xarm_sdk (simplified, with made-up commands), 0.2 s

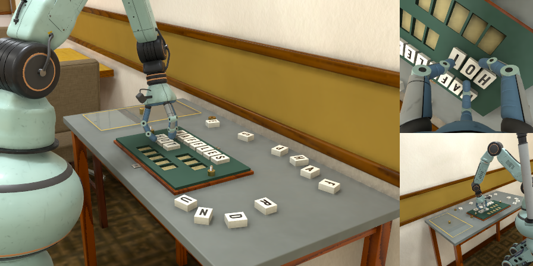R 369 6 45, -8 -31 -95, 22 92 -32, 53, tips 0 -34 147, 30 17 147, -30 18 147. Base. Camera -435 -941 498, 66 67 -34, 71 -71 0
arm.set_servo_cartesian([369.0, 6.4, 45.5, -161.3, -0.5, 166.3])
arm.set_gripper_position(318)
arm.move_thumb(0.0, -33.5, 146.8)
arm.move_index(30.1, 17.5, 147.0)
arm.move_middle(-30.5, 18.0, 146.8)
base.move(0.0, 0.0, 0.0)

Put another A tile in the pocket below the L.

arm.set_servo_cartesian([371.4, -1.3, 51.5, -161.3, -0.5, 166.3])
arm.set_gripper_position(363)
arm.move_thumb(0.0, -38.4, 146.8)
arm.move_index(33.2, 19.6, 147.0)
arm.move_middle(-32.9, 19.3, 146.9)
base.move(0.0, 0.1, 0.0)
